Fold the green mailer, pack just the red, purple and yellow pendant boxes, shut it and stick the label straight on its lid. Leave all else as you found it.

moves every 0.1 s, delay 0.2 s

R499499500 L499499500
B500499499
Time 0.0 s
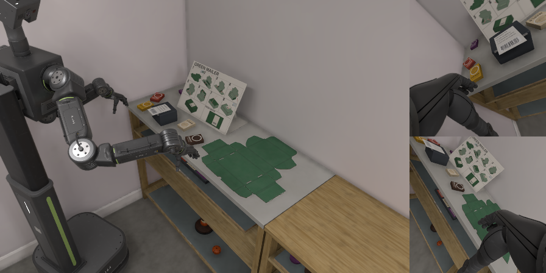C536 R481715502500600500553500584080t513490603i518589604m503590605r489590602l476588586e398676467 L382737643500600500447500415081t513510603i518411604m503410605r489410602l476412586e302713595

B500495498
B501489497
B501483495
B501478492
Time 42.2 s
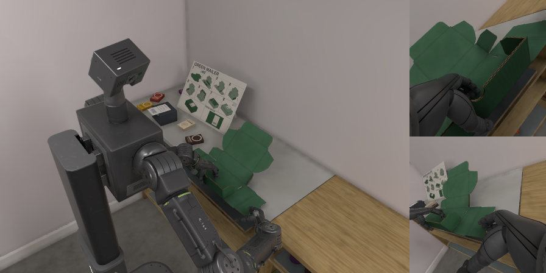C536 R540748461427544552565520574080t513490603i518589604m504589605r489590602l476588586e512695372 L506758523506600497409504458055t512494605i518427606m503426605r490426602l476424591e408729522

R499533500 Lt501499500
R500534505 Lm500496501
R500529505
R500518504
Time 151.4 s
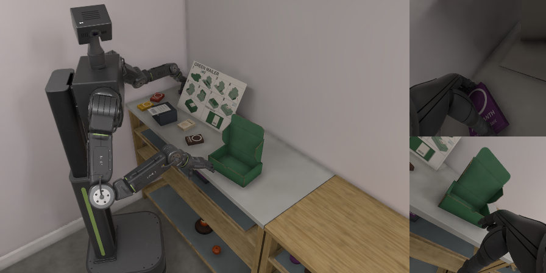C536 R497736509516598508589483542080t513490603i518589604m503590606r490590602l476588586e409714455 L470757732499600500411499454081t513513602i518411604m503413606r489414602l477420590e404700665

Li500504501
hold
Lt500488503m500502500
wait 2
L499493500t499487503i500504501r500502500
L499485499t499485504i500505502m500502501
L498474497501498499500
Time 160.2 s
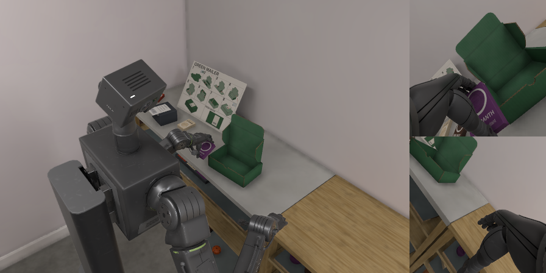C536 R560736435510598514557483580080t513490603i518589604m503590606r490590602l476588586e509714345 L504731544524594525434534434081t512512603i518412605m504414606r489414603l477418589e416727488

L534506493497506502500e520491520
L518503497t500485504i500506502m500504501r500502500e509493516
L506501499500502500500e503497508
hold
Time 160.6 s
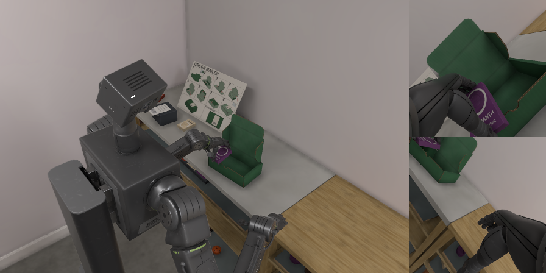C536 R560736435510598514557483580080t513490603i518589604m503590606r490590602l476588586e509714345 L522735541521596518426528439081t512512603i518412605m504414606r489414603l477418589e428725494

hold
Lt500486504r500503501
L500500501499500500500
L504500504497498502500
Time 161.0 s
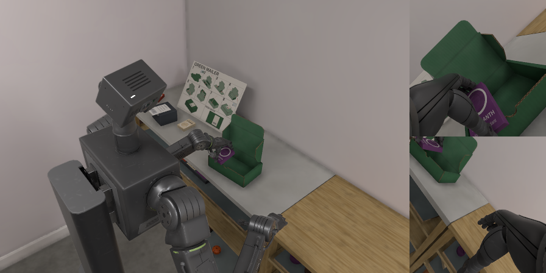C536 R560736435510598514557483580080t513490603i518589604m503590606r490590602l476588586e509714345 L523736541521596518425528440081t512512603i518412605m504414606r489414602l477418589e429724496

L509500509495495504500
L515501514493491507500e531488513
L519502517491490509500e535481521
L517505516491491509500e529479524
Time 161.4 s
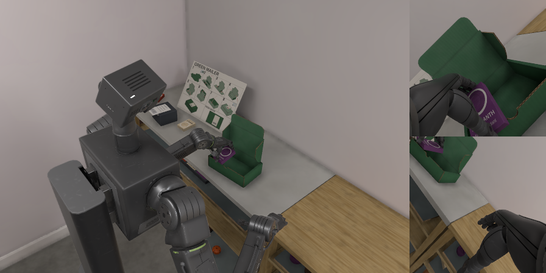C536 R560736435510598514557483580080t513490603i518589604m503590606r490590602l476588586e509714345 L525736542519597515426524438081t513512603i518412605m504414606r489414603l477418589e432723497

L512509512492494508500e521481522
L505514508494497507500e513487514
L502517504495499505500e509492507
L500523502496500504500t501486504m499505500r500502500
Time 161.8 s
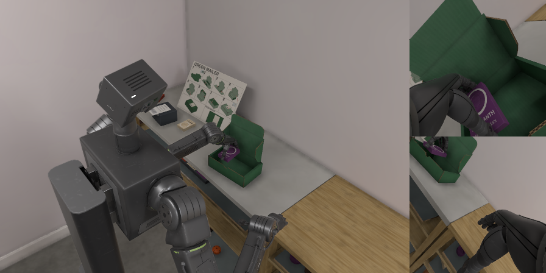C536 R560736435510598514557483580080t513490603i518589604m503590606r490590602l476588586e509714345 L531738547507600506431509428081t513512603i518412605m504414606r489414603l477418589e443717505

L500529500497500502500e502498502
L499533500e498499504
L499533500e497500503
L499525500500500500500
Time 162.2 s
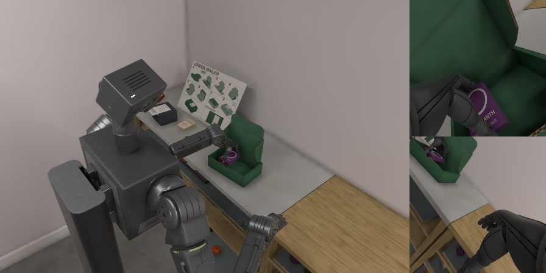C536 R560736435510598514557483580080t513490603i518589604m503590606r490590602l476588586e509714345 L532747548501600500431501427081t513512603i518412605m503414606r489414603l477418589e445715506

L498515499
L499506499
hold
Lt499485504i500506502r500503501
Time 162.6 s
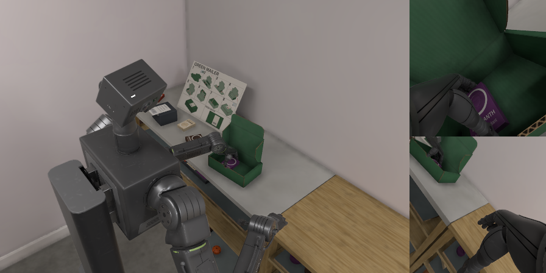C536 R560736435510598514557483580080t513490603i518589604m503590606r490590602l476588586e509714345 L532756548500600500431500427081t514512603i518412605m503414606r489414602l477418589e444715507

hold
hold
Lt500493502i500503501m500502500r500501500l500499500
Lt501500500i500499500m500499500r500500499l500499500
Lt500501500r500499500
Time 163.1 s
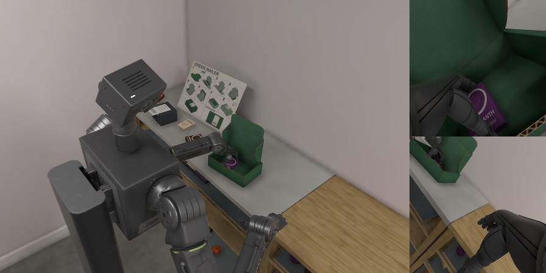C536 R560736435510598514557483580080t513490603i518589604m503590606r490590602l476588586e509714345 L532756548500600500431500427081t513512603i518412605m503414606r489414603l477418589e444715507

Lt500501499i500498499m500498500r500498500l500499499
Lt500501500i500498499m500498500r500497500l500498499
Lt500502499i500497498m500497499r500497499l500496498
Lt500502499i500495497m500497499r500497499
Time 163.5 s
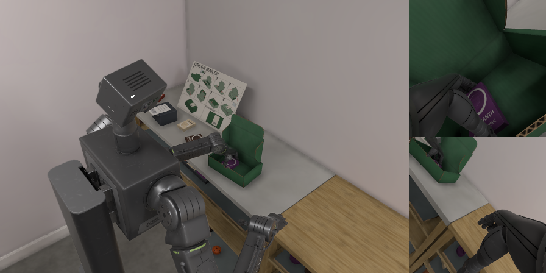C536 R560736435510598514557483580080t513490603i518589604m503590606r490590602l476588586e509714345 L532757548500600500431500427081t513515601i517410604m503413606r489412602l477419589e444715507

Lt500502498i501494496
L498500500t500501499i501494496
Li501495496r500499500
Li500495496
Lt500499501i500500499m500498499r500498499l500498499
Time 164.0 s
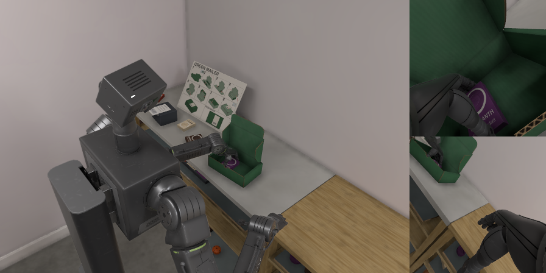C536 R560736435510598514557483580080t513490603i518589604m503590606r490590602l476588586e509714345 L532757548501600500431500427081t513518600i518407603m503409605r489409601l477415587e444715507

Li500502501l500496497
Lt500499501m501498499l500494496
Ll499495496
Lt500498500i500501501l499495497
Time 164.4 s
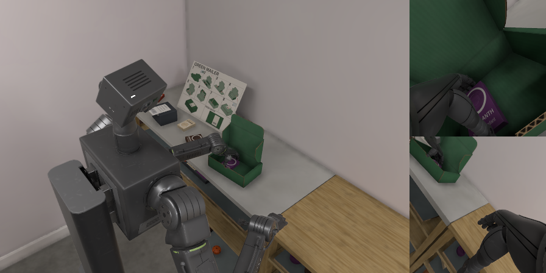C536 R560736435510598514557483580080t513490603i518589604m503590606r490590602l476588586e509714345 L532757548500600500431500427081t513517601i518405601m503408604r489407601l477413586e444715507

L499493500t500499500i500501501
L499483499502500498500
L498469498504500495500
L496459497508500492500
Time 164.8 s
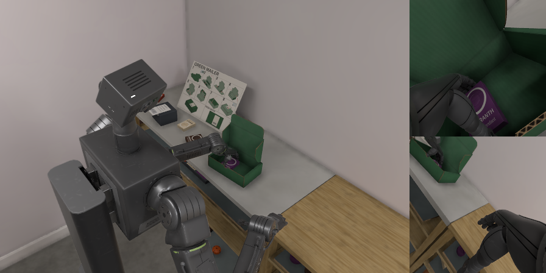C536 R560736435510598514557483580080t513490603i518589604m503590606r490590602l476588586e509714345 L532757548500600500431500427081t513515601i518406602m503408604r489407600l476409583e444715507

L490456495511501490500l500501500
L483460492512502488500
L470468490511505489500t500499500l500501500
L455477487509508491500r501499500
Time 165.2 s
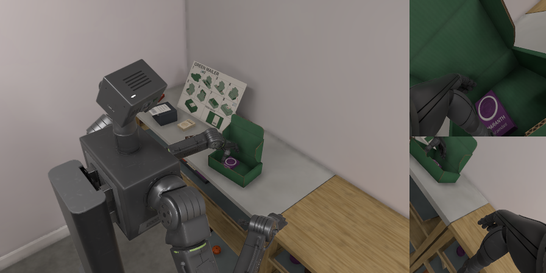C536 R560736435510598514557483580080t513490603i518589604m503590606r490590602l476588586e509714345 L531744547509599508432512428081t513515601i518407602m503407604r489407600l476408583e439716507

L443483488507509493500
L437487492505506494500
L435489498504502495500e427491499
L434490503504498495500
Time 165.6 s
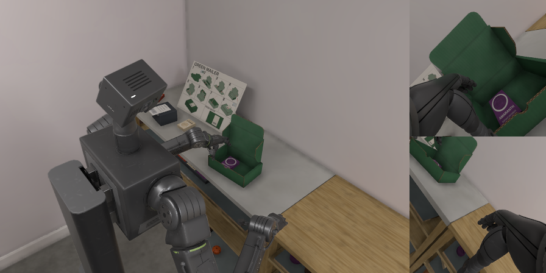C536 R560736435510598514557483580080t513490603i518589604m503590606r490590602l476588586e509714345 L518734544522596519429529436081t513514601i518407602m503407604r490406600l476409583e420720507

L434490506505495495500
L434490507505493495500
L440490506505493496500
L451492505504494497500
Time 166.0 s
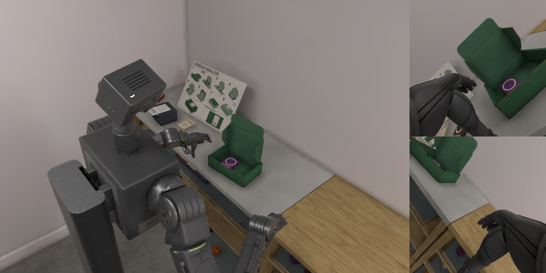C536 R560736435510598514557483580080t513490603i518589604m503590606r490590602l476588586e509714345 L495730545528593524432537437081t513514601i518407602m503407604r490406600l476409583e394716505

L466495504
hold
hold
hold
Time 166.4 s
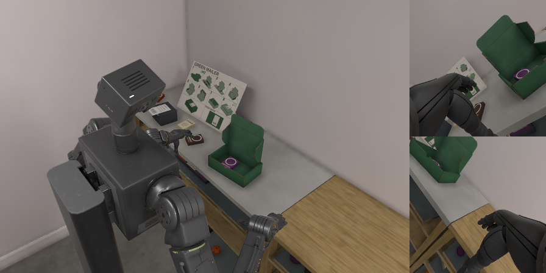C536 R560736435510598514557483580080t513490603i518589604m503590606r490590602l476588586e509714345 L477727547531590531438544435081t513514601i518407602m503407604r490406600l476409583e377710498

hold
hold
B500502500
B500508499
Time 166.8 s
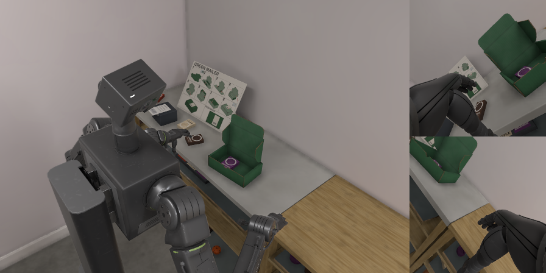C536 R560736435510598514557483580080t513490603i518589604m503590606r490590602l476588586e509714345 L475727547530590531438544435081t513514601i518407602m503407604r490406600l476409583e376709497

B499517498
B499526496
B498535495
L496500502 B498543494
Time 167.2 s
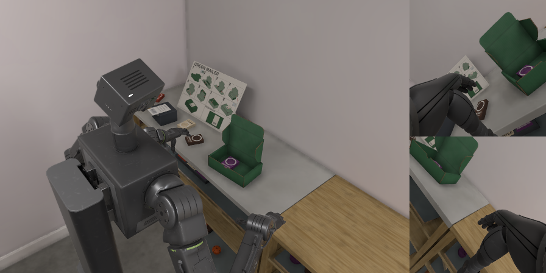C536 R558737437510598514558483580080t513490603i518589604m503590606r490590602l476588586e507714347 L473726550530590532438544435081t513514601i518407602m503407604r490406600l476409583e374709500

B498549493
B498555493
B498559492
B497563491
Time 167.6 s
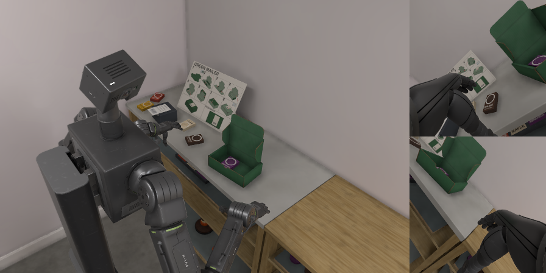C536 R543736452510598514559482579080t513490603i518589604m503590606r490590602l476588586e490714363 L461726566531590531436544436081t513514601i518407602m503407604r490406600l476409583e360709519

B497565491
B497567491
B498567491
B498565491
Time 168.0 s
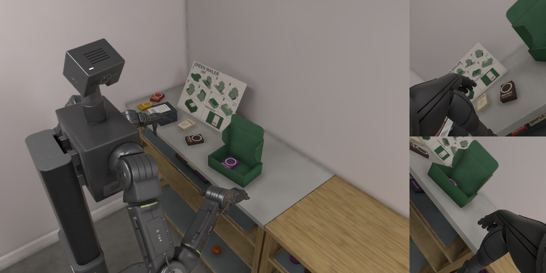C536 R525736470511598514561483577080t513490603i518589604m503590606r490590602l476588586e470714383 L446726586532590530435544438081t513514601i518407602m503407604r490406600l476409583e344709542

B497562492
B497558492
B498553493
B498547494
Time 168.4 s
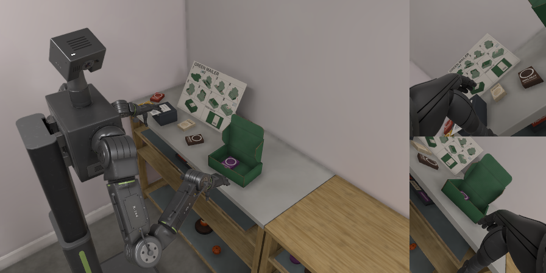C536 R510736486511598513563483576080t513490603i518589604m503590606r490590602l476588586e455714398 L434727605532590529433543439081t513514601i518407602m503407604r490406600l476409583e333709560

B498540495
B499532495
B499524496
B499515498
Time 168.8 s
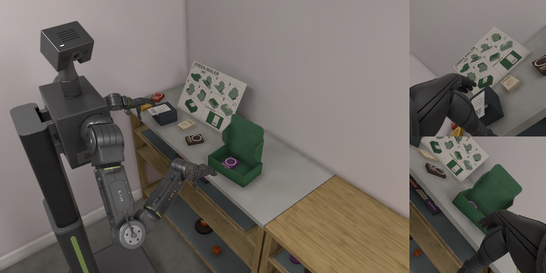C536 R498736500512598513564483575080t513490603i518589604m503590606r490590602l476588586e441714413 L424727619533590528432543441081t513514601i518407602m503407604r490406600l476409583e322709577

hold
hold
hold
hold
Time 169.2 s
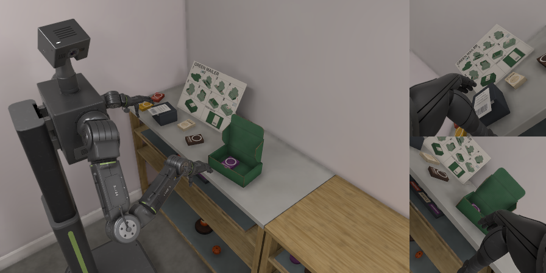C536 R495736503512598513565483574080t513490603i518589604m503590606r490590602l476588586e436714418 L421727623533590528432543441081t513514601i518407602m503407604r490406600l476409583e318709583

hold
hold
L497501509499500501500t499506497i500494496m500494496r500495496l500495496
L495502518498500502500t498506497r500494496l500494496
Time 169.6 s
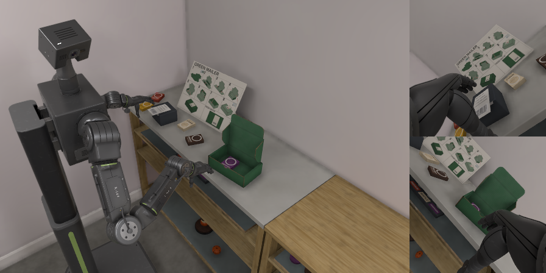C536 R495736503511598513565483574080t513490603i518589604m503590606r490590602l476588586e436714418 L422726623533590528432543441081t513514601i518407602m503407604r490406600l476409583e318709583

L491505534496500504500t499505497
L487507547495499505500t500502499
L485509557494499507500
L484509561494499507500
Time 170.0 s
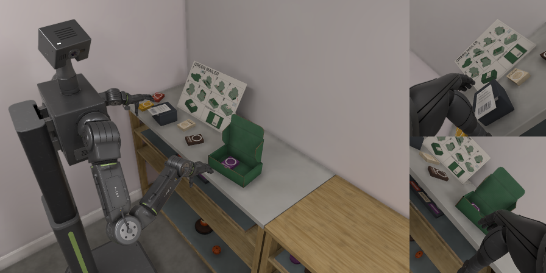C536 R495736502511598513565482574080t513490603i518589604m503590606r490590602l476588586e436714418 L420728630530592525430539440081t512519598i518402599m503401600r490400597l476403579e318706587

L484508561494499507500
L483508561494499507500
L483508561494499507500
L483508561495499507500
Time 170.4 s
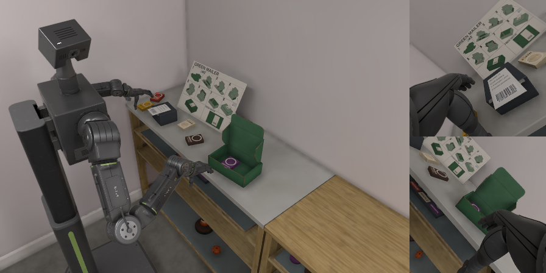C536 R495736503511598513565483574080t513490603i518589604m503590606r490590602l476588586e436714418 L414732652522596518428528437081t512520598i518401598m503401600r490400597l476403579e318694600

L483507560495498507500
L484507557495498507500
L487505546496499506500
L492504532497500504500
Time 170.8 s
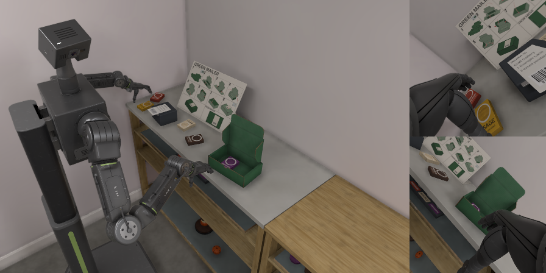C536 R495736503511598513565483574080t513490603i518589604m503590606r490590602l476588586e436714418 L408736674513599511427517434081t512520598i518401598m503401600r490400597l476403579e324683611

L496502516
hold
L500500499
hold
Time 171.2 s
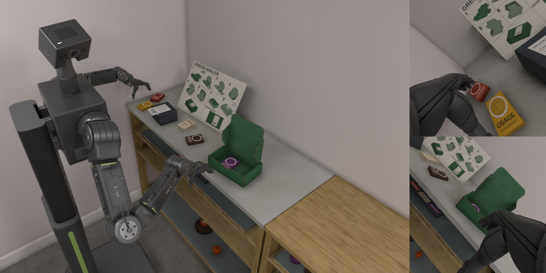C536 R495736503511598513565483574080t513490603i518589604m503590606r490590602l476588586e436714418 L405737685508599507426511433081t512520598i518401598m503401600r490400597l476403579e333684614

hold
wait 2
L500498498
hold
L500498498
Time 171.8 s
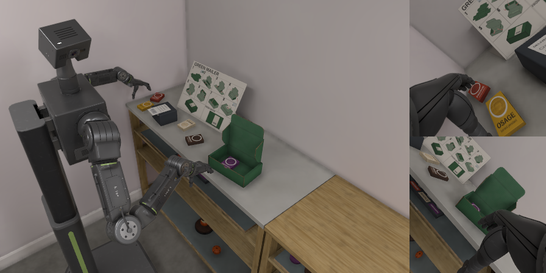C536 R495736503511598513565483574080t513490603i518589604m503590606r490590602l476588586e436714418 L405737685508599507426511433081t512520598i518401598m503401600r490400597l476403579e333685614

hold
hold
L503510499498500502500
L506521499496500504500
L510533499495500506500
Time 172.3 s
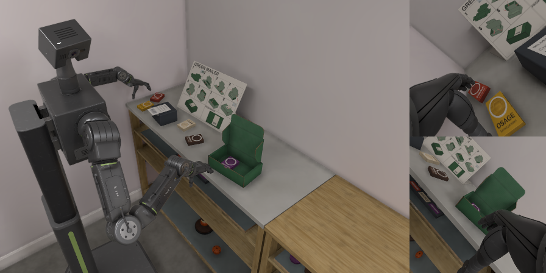C536 R495736503511598513565483574080t513490603i518589604m503590606r490590602l476588586e436714418 L405737685508599507427511433081t512520598i518401598m503401600r490400597l476403579e333685614

L511538499495501507500
L509535498
L505528498498501503500
L501521498
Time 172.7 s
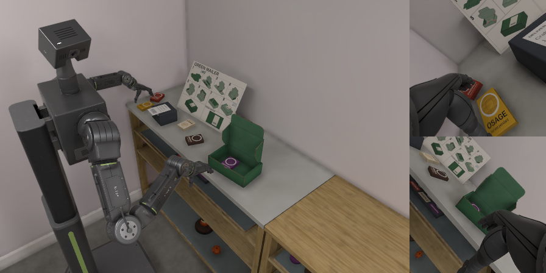C536 R495736503511598513565483574080t513490603i518589604m503590606r490590602l476588586e436714418 L408747685502600501426503433081t512520598i518401598m503401600r490400597l476403579e342690614

L499516498
L499509499
hold
hold
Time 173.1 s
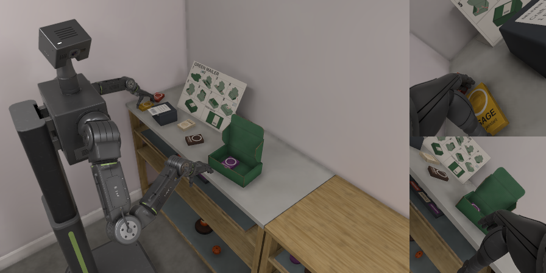C536 R495736503511598513565483574080t513490603i518589604m503590606r490590602l476588586e436714418 L409756685500600499425499434081t512520598i518401598m503401600r490400597l476403579e348694614

Lt500497502i500503502m500502502r500503502l500503502
Lt501494503i500505503m500505503r500506503l500505504
Li500505503m500505503r500506503
Li500505503m500505503r500505503l500505504
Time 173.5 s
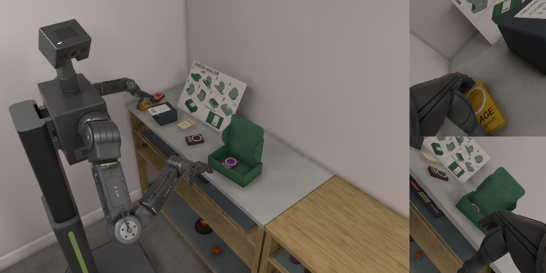C536 R495736503511598513565483574080t513490603i518589604m503590606r490590602l476588586e436714418 L409758685500600499425499434081t512519599i518402599m503401600r490401597l476404580e348694613

Li500505503m500505503r500504503l500504503
Li500505502m500505502r500504502l500506504
Lt500497502i500506502m500506501r500505501l500505503
Li500501500m500505500r500506501
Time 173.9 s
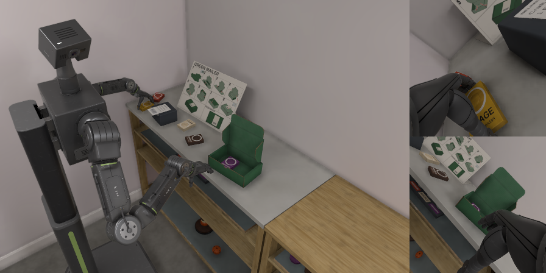C536 R495736503511598513565483574080t513490603i518589604m503590606r490590602l476588586e436714418 L409758685500600499425499434081t513514601i518408603m503408604r490407601l476410584e348694613

Li500497499m500506500r500505500l500503502
Lt500499500m500501500r500504500l500501500
Lt500492502i500501500m500502500r500501500l500501501
Lt499486504i500506502m500503501r500502501
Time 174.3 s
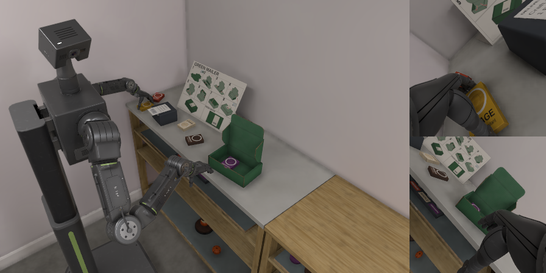C536 R495736503511598513565483574080t513490603i518589604m503590606r490590602l476588586e436714418 L409757685500600499425499434081t513513602i518410604m504413605r490413602l476415587e348694613

Lt499482504i500508502m500505501r500503501
hold
Lm500506500r500503501
Lt500486503m500507501
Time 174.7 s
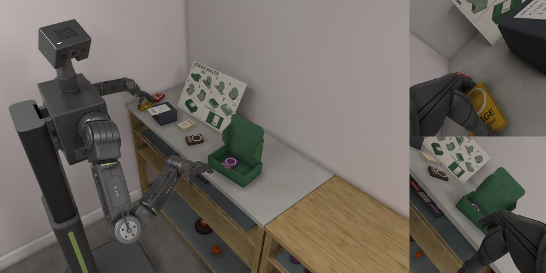C536 R495736503511598513565483574080t513490603i518589604m503590606r490590602l476588586e436714418 L409757685499600499425499433081t513511603i518412604m503413605r490413602l476416588e348694613

L500500499r500504501
Lm500506501r500503501
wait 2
L499494499
L499486499
L498473499501499499500
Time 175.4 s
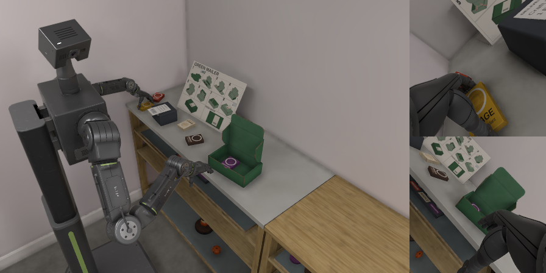C536 R495736503511598513565483574080t513490603i518589604m503590606r490590602l476588586e436714418 L409757685499600499425499434081t513511603i518413604m503413605r490413603l476416588e348694613

L497463499502500498500
L493456495505500495500
L490455489507500492500
L494463474508500491500
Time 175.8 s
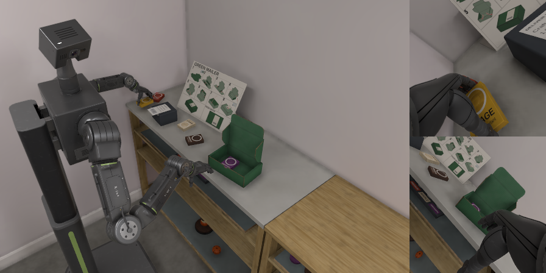C536 R495736503511598513565483574080t513490603i518589604m503590606r490590602l476588586e436714418 L409748685501600501426501433081t513510603i518412604m503413605r490413603l476416588e344691614

L501473460508501490500
L508484447508502490500
L512489440507503490500t498486503i499504502r501502500
L513492437507503490500
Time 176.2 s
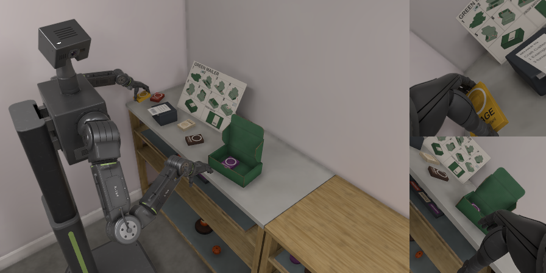C536 R495736503511598513565483574080t513490603i518589604m503590606r490590602l476588586e436714418 L408736676511599511427516434081t513510603i518412604m503413605r490413603l476416588e328683613

L512492438507503489500
L511492439508502489500t499487503i500507502r500503501
L511492440508502490500
L511493440508501490500
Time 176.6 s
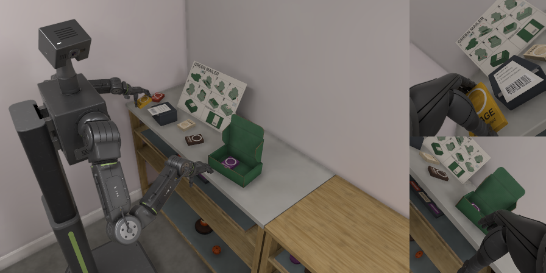C536 R495736503511598513565483574080t513490603i518589604m503590606r490590602l476588586e436714418 L413733654524595520427531439081t512510603i517411604m503413605r490413602l476416588e317686605

L511493440508501490500
L511493440508502490500
L511493442508502490500
L509494451506502492500
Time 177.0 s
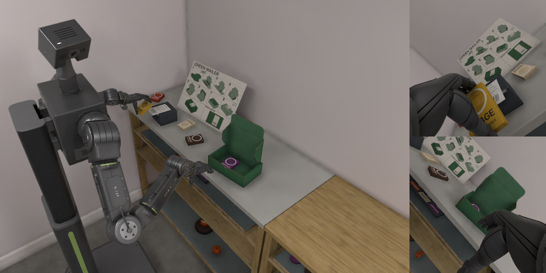C536 R495736503511598513565483574080t513490603i518589604m503590606r490590602l476588586e436714418 L417730633536589529431546444081t512511603i518412604m503414606r490413603l476416588e314702588

L507495464505501494500
L504497479
Li499505501m501506500
hold
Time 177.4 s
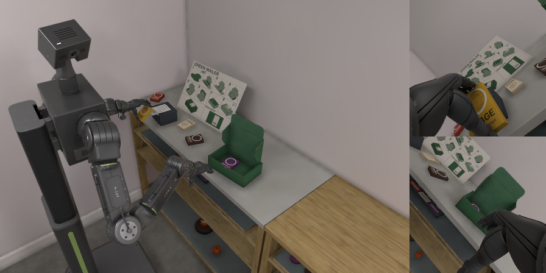C536 R495736502511598513565483574080t513490603i518589604m503590606r490590602l476588586e436714418 L421728617544583535435556449081t512511603i518412604m503414606r490413603l476416588e315713570

hold
hold
hold
hold
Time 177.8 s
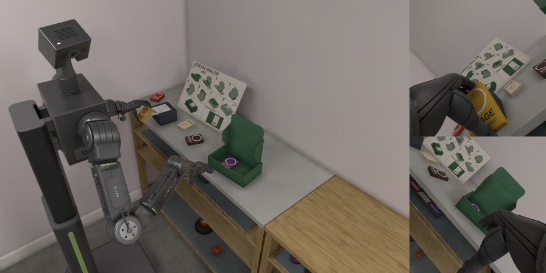C536 R495736503511598513565483574080t513490603i518589604m503590606r490590602l476588586e436714418 L421728616544582535435557450081t512511603i517412604m503414605r490413603l476416588e315714567

hold
L499500500
hold
L499500500
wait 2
B500498500
B500493500
B500485500
B501477500
